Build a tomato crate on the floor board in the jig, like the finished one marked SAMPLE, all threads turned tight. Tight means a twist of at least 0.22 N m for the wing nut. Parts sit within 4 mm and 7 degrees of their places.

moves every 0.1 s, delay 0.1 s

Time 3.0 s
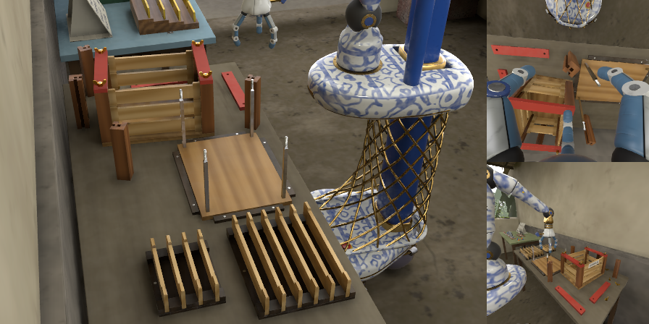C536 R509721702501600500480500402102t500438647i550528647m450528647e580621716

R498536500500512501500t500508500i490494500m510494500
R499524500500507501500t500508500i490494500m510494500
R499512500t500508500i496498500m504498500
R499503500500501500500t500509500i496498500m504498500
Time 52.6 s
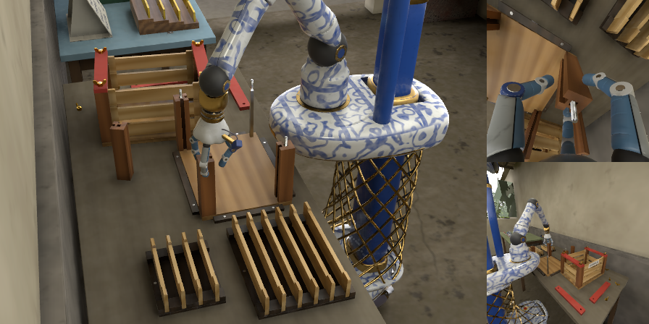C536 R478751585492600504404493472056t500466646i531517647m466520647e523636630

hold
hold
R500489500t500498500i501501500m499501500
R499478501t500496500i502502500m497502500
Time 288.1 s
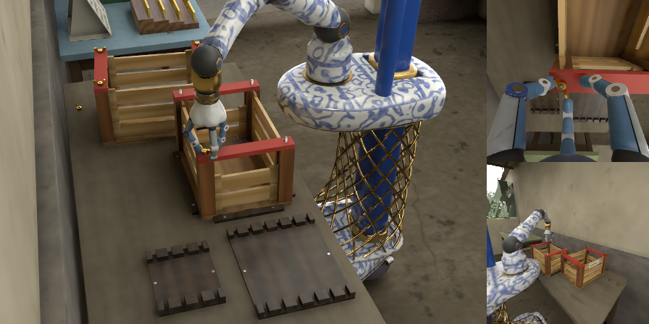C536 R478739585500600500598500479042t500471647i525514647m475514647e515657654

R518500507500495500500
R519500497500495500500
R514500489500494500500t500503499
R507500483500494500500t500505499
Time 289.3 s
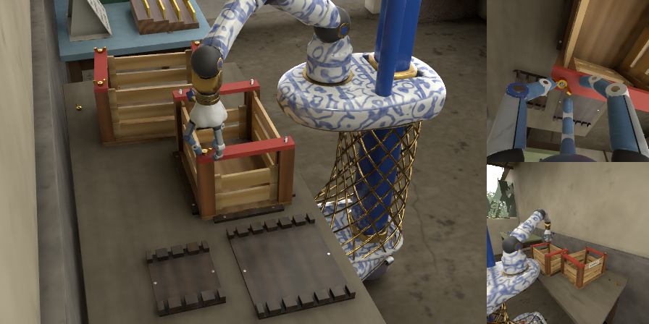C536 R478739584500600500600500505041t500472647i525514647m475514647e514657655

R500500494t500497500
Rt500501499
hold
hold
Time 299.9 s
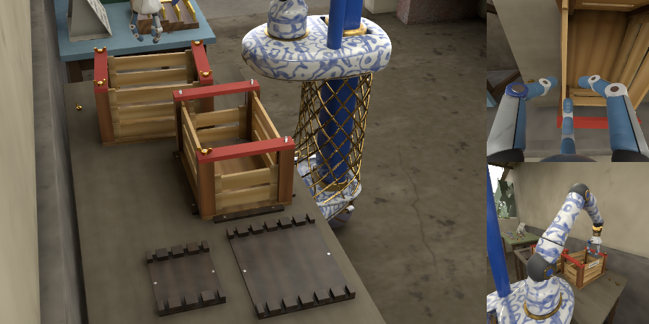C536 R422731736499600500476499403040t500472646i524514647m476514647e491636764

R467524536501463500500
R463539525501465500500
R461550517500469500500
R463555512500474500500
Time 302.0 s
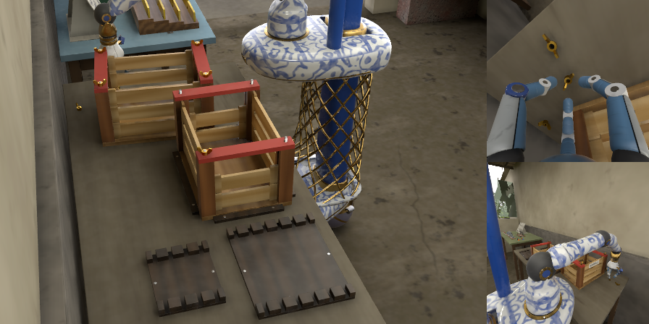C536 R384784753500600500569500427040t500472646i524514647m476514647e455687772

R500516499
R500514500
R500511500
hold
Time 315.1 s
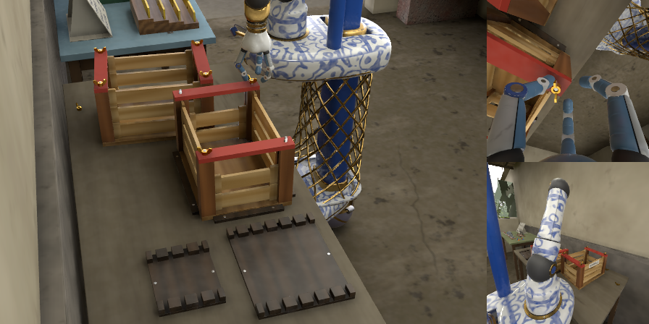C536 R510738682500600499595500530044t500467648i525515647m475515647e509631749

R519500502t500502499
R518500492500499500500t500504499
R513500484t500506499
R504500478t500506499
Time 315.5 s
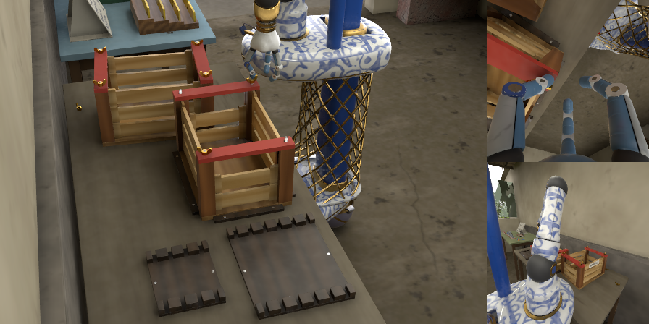C536 R516738682500600500595500530044t500468647i525515647m475515647e512630750

R494500478t500503499
R486500486500499500500
R481500494500499500500
R480501504t500496501
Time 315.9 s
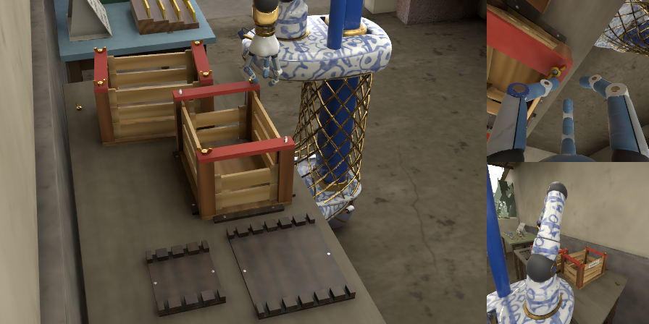C536 R514738675500600500595500531039t500476645i525515647m475515647e509633744

R483501513500499500500t500495502
R492500519t500494502
R501500520
R510500517500500500500t500497501
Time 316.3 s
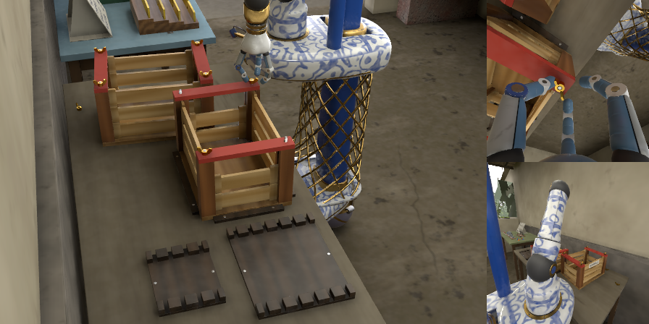C536 R509738680500600500595500532043t500470647i525515647m475515647e508632748

R517500510
R519500500t500502499
R518500492t500505499
R511500484t500506498
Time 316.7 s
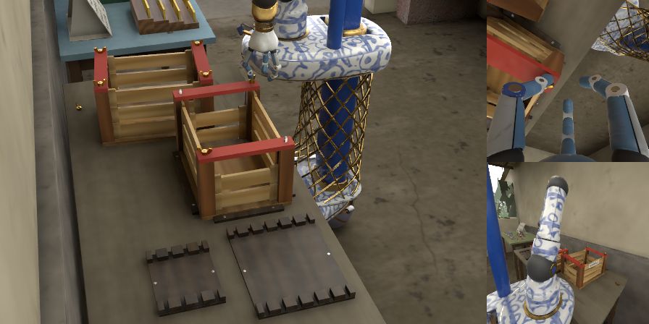C536 R515738683500600500595500532046t500466648i525515647m475515647e512630750

R504500478t500506499
R494500479500498500500t500503499
R486500485
R481501495t500497501
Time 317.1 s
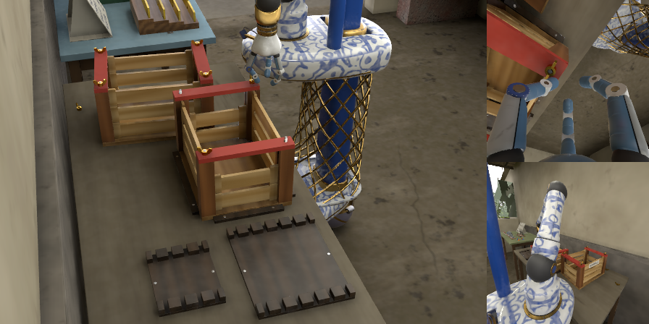C536 R515738676500600500594500533039t500475645i525515647m475515647e510632745

R480501504t500495501
R485500513t500494502
R492500519500499500500
R501500520t500496501
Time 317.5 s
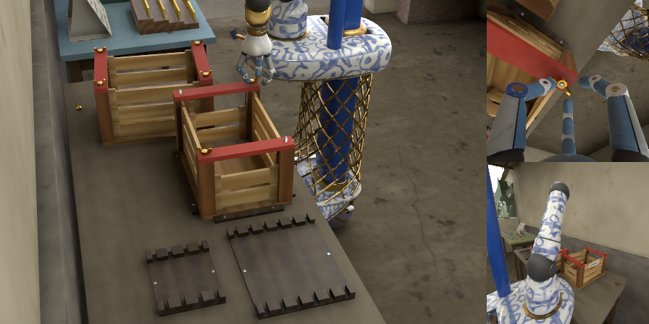C536 R509738678500600500594500534042t500472646i525515647m475515647e508633746

R510500517t500498500
R517500509
R519500501t500502500
R517500492t500505499
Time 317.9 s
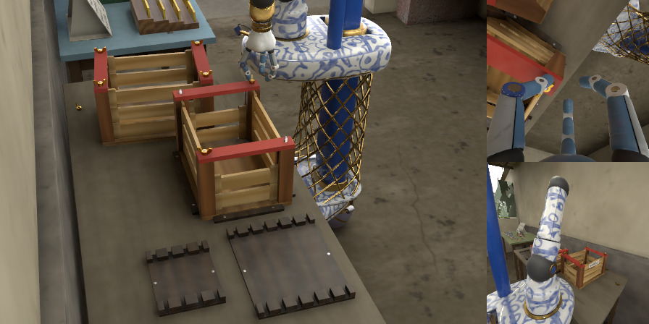C536 R513738683499600500594501534046t500465648i525515647m475515647e511630751

R512500484t500506499
R503500478t500506499
R494501479500498500500
R486500486
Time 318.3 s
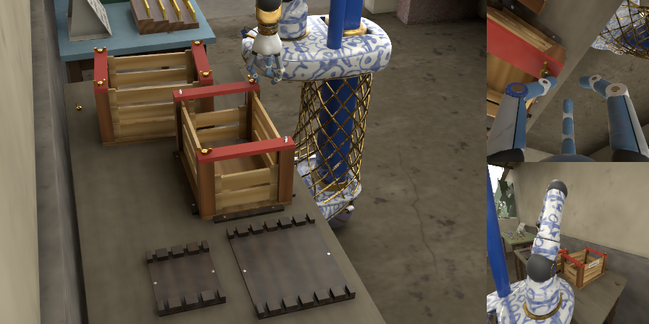C536 R516738678500600500594500534040t500473646i525515647m475515647e510632746

R480500494
R480500505t500496501
R484501511t500495501
R493500505t500495501
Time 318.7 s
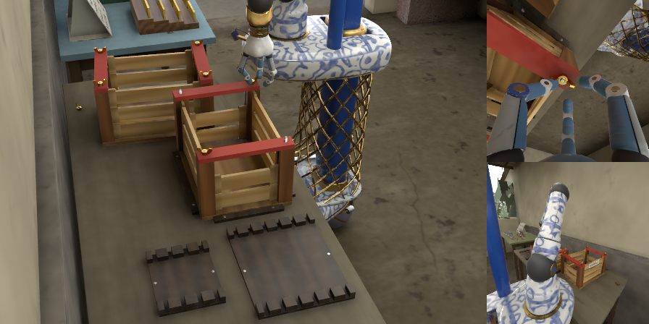C536 R510738676500600500594500535040t500474646i525515647m475515647e507633745

R500500495t500495501
R502500494
Rt500501500
hold
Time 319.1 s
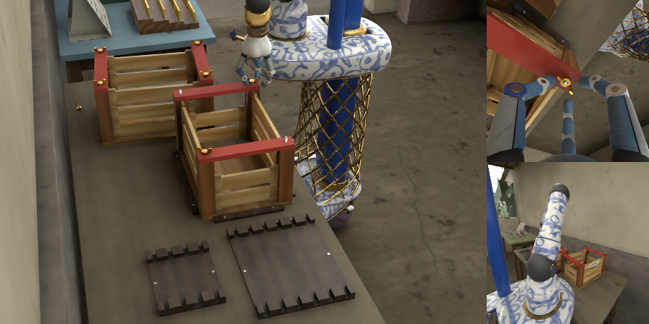C536 R509739675500600500594500535043t500469647i525515647m475515647e507634745

R500500500
hold
hold
R499500500t500505500i495497500m504497500
R498500500
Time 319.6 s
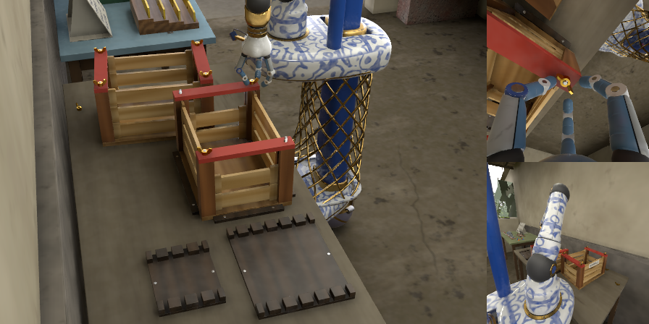C536 R509739676500600500594500535042t500471647i525515647m475515647e507634745

R498499500t500505500i495497500m504497500
R498499499t500505500i496498500m505498500
R498500499t500504499i495497498m505498498
Rt500510496i487492494m513493494
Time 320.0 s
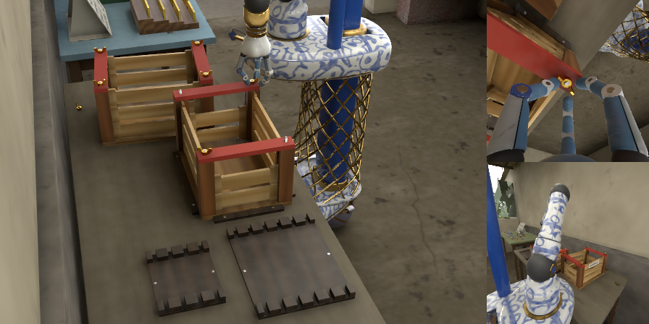C536 R508738675500600500594500535030t500477647i519511647m480512647e506634745

Rt500501500i500499500m501499500
Ri504502502
Rt500496502
hold
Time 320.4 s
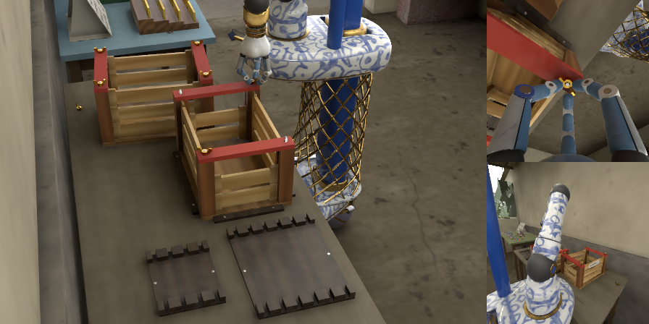C536 R508739675500600500594500535020t500481646i516509646m485509645e506634745

R499499500500502500500
R499499499500515500500
R498500498499529500500
R498500498499536500500
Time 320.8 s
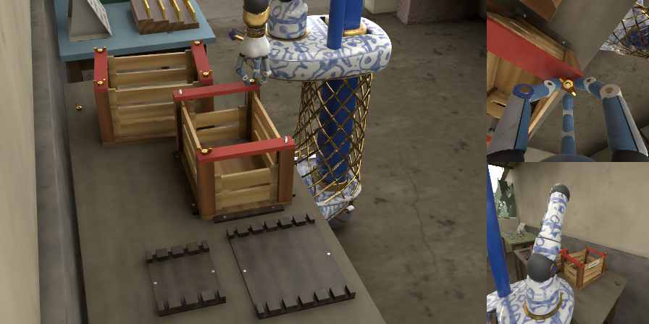C536 R508738675500600500596500526025t500480647i518510647m483510646e507634745

R498500499500537500500
R497499499500537500500
R497499500500537500500i499500500
R497500500500537500500
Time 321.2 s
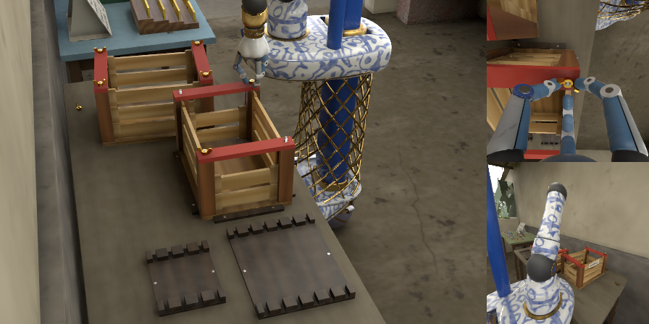C536 R506739674500600500596500472025t500479647i519510647m483510646e510633743

R497500501500537500500
R497500501499537500500
R497500502499537500500
R497499502500538500500
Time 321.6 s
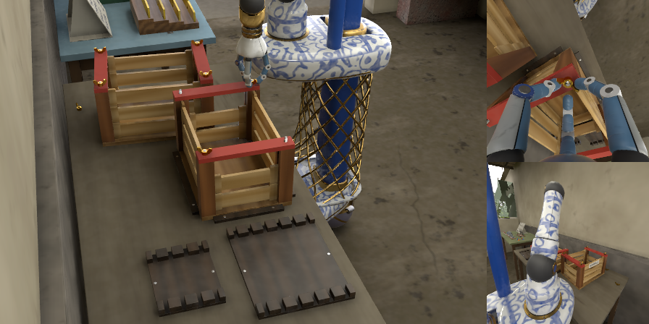C536 R505739674500600500567500425025t500479647i518510647m483510646e513632743

R498499502500537500500i499500499
R498500502500537500500
R498500503500537500500
R498499503500537500500
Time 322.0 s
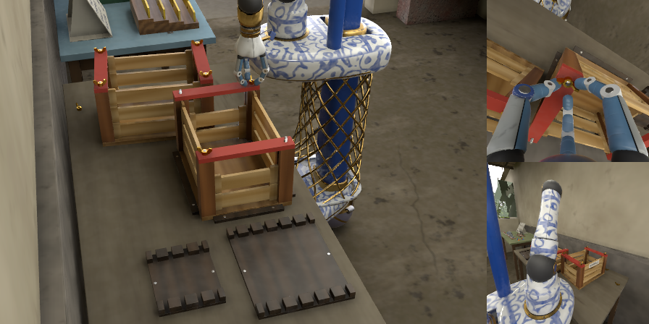C536 R504739675500600500517500401025t500479647i518510647m483510646e516632743

R499499503500537500500
R500500503499537500500i498500500
R500500503499538500500
R501499503500537500500
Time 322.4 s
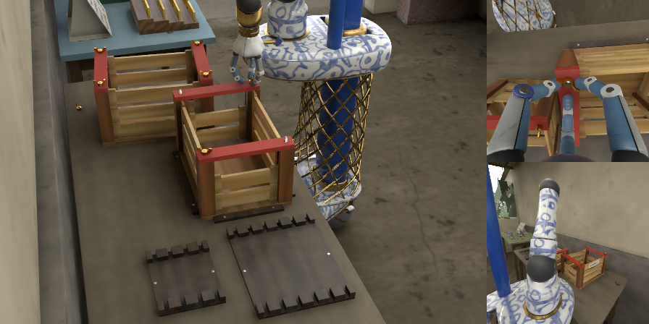C536 R503739676500600500462500408025t500479647i519510647m483510646e519631743

R501500503500537499500i497500499
R501500503500537500500
R502500503500538500500
R503500503500538500500i496500499
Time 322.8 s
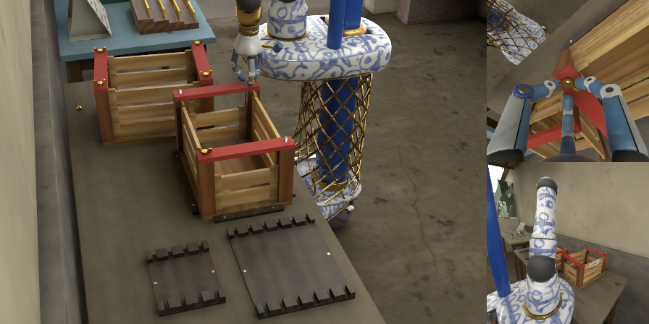C536 R503739678500600500419500442025t500480646i519510647m483510646e522630743

R503500502500537500500
R503500501500537500500i494500498
R503500500500536500500i493500498
R502500500500528500500
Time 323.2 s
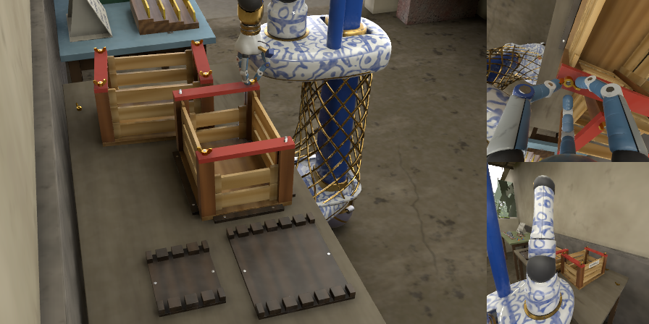C536 R504739679500600500400500494026t500480646i521510647m483510646e525629743

R500500499500500500500i490500497
Rt500498501
Rt500497501i488500497
Ri489500497
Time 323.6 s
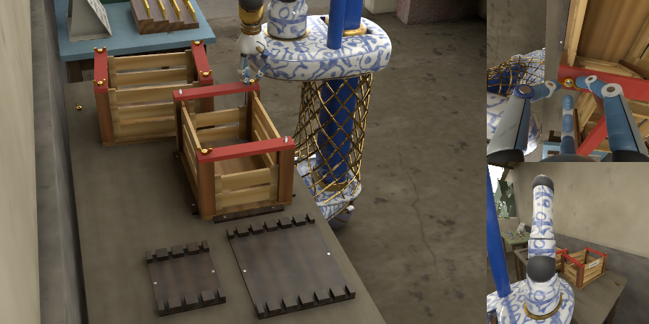C536 R505739680500600500400500506026t500481646i521511647m483510646e525629743

Ri488500497
hold
R499499499500493500500i488499496
R498499497500481500500
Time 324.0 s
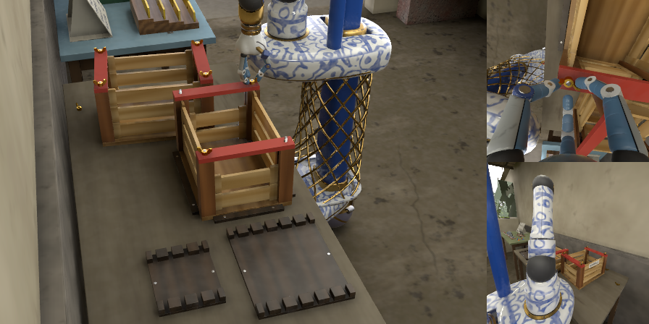C536 R505739679500600500400500506026t500479647i520511647m483510646e525629743

R498498497500474500500
R498496498500473500500
R498491500500478500500
R499485500500485500500t500501499i496498498
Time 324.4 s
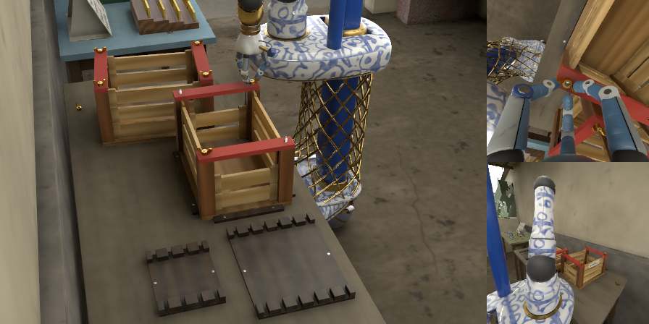C536 R504738678500600500404500472023t500478647i513511645m483510646e523630743

R500487500500491500500i498499499
R500494500t500501500i505500502
Ri508501502
Ri507501502
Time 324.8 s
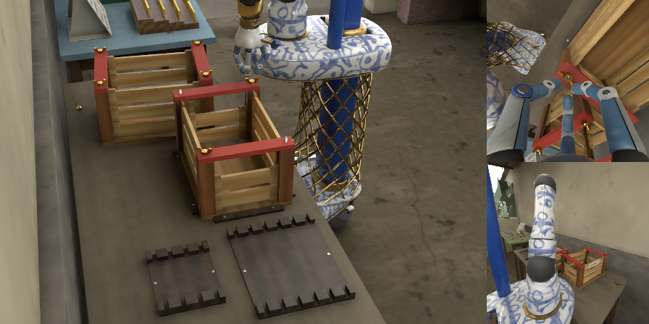C536 R504733678500600500409500458021t500479646i510510644m483510646e523629745

hold
R497498506500501500500t500494500i507503501m494503501
R491495515500503500500t500493500i508504501m493504501
R482491527500506500500
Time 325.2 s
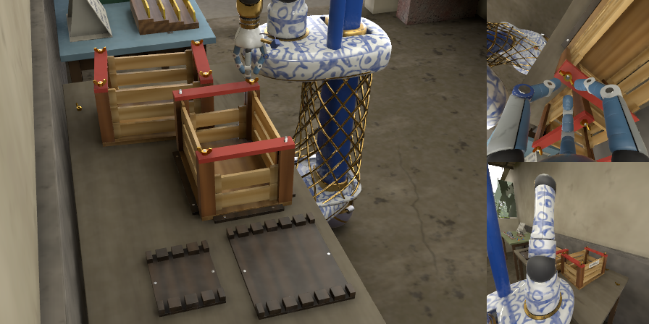C536 R503733679500600500409500458027t500478647i518511646m482511646e523628746

R473487538500508500500m497502500
R466486546500510500500
R463486549501512500500
R458488547501514500500
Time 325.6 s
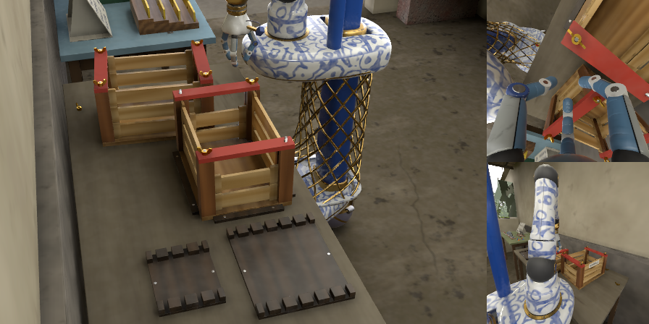C536 R492728694500600499405500469040t500472647i524514647m476514647e525624757

R453490544501516500500
R449494540501517500500
R446498536501516500500
R445500536501515501500
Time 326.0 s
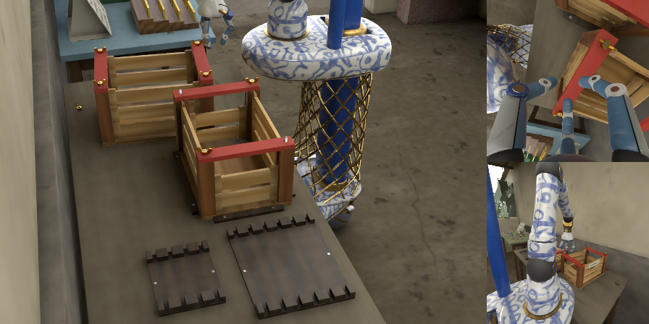C536 R473724713501600499400500491040t500472647i524514647m476514647e524623764

R447500538501514501500
R449503541501517501500
R451509541501521501500
R452519538500522501500
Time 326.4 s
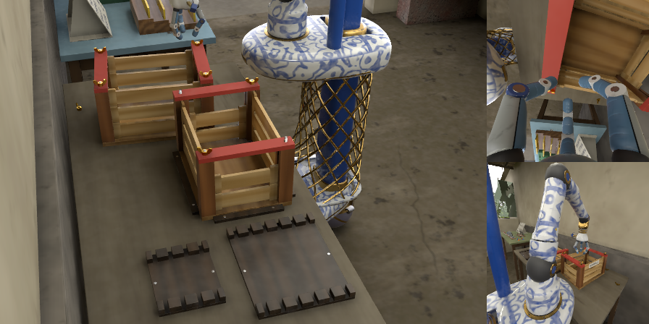C536 R450724729501600500401501514040t500472647i524514647m476514647e515625763

R454528534500521501500
R454535531501519501500
R455539528501516501500
R455541526500514501500
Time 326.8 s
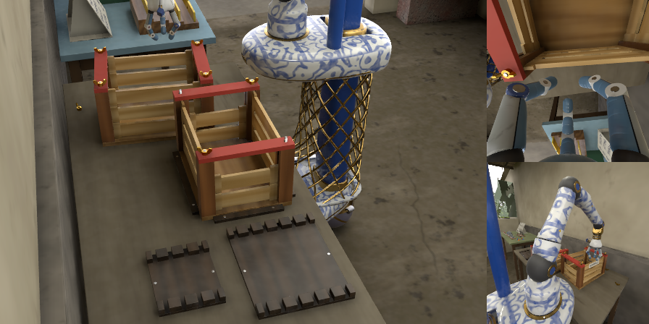C536 R430735744501600500410501544040t500472647i524514647m476514647e499632759

R456542526500512501500
R457542525500511501500
R457543523500510502500
R457544523500510502500
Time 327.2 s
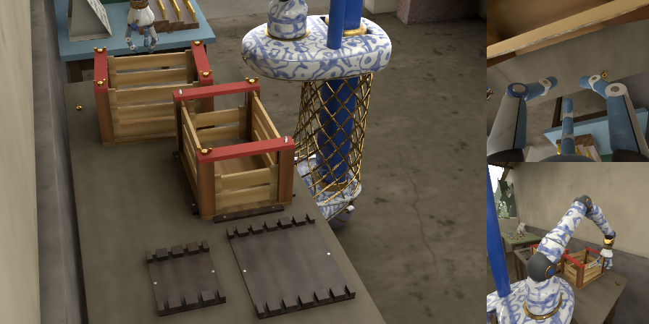C536 R412753756502600500420501560040t500472647i524514647m476514647e480647758

R457545523500510502500
R459544521500509501500
R462542519500507501500
R469534515500506502500
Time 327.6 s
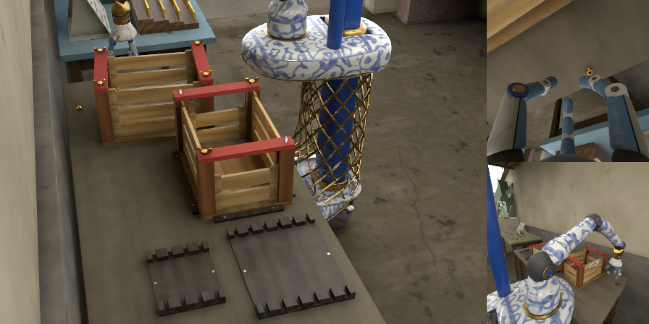C536 R393771766502600501430501571040t500472647i524514647m476514647e463668762

R478524511500504502500
R488514505499502502500
R495506501
R499501499500500501500
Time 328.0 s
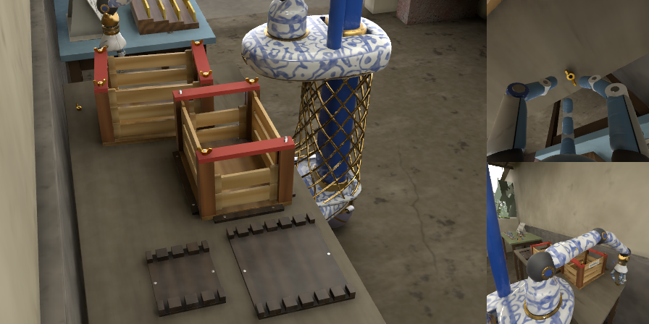C536 R384782771501600500435500576040t500472647i524514647m476514647e457684767

hold
hold
R500500500
hold
hold
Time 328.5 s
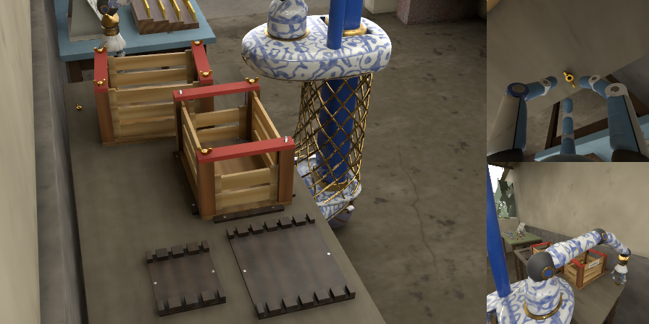C536 R383783771500600500435500576040t500472647i524514647m476514647e457684766

R498507500500499500500
R497514499500498500500
R498518499
R499517500
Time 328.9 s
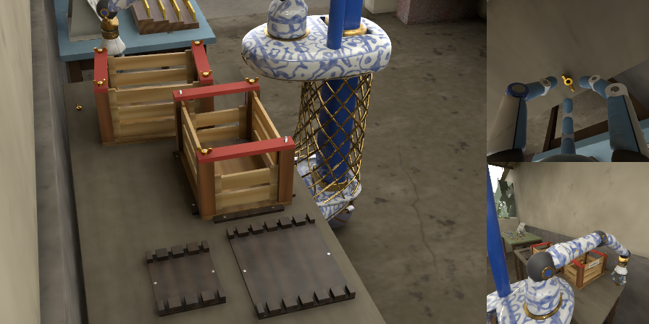C536 R382787771500600500433500575040t500472647i524514647m476514647e456687767

R500514500
R500510500
R501506500
hold
